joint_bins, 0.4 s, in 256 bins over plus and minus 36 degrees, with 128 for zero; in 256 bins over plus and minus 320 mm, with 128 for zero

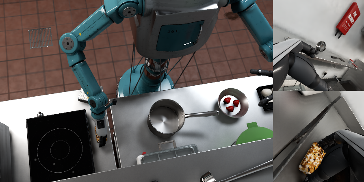R joints 8 56 -33 92 24 -40 36, 428 -421 13, 0 -13 -99, 100 0 0, 96, tips 15 -12 123, 21 106 124, 4 106 125. L joints 63 29 -15 98 87 -64 62, 507 103 617, -12 -98 -16, -98 14 -14, 96, tips 15 12 123, 21 -106 124, 4 -106 125. Torso joints 494. Camera 761 -445 1461, -34 16 -93, 20 97 9

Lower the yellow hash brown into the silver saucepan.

128 128 128 128 128 128 128 231 128 131 129 128 125 128 128 125 128 128 128 128 128 128 128 128 255 128 128 128 128 128 128 128 128 128 128
